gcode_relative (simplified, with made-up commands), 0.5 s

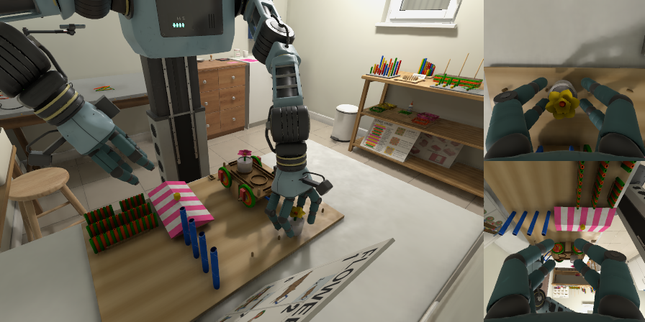R 408 -290 194, 6 51 -86, -100 4 -4, 28, tips 18 -22 131, 19 22 131, -19 22 131, -19 -22 131. L 577 -30 38, 20 0 -98, -1 -100 0, 48, tips 19 32 130, 19 -32 131, -19 -32 131, -19 32 131. Base. Camera 829 -360 429, -69 51 -51, 59 80 0

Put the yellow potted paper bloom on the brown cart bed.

T2 G91 G1 X0.5 Y0.4 Z-0.1 A0.0 B0.0 C0.0 S48.0
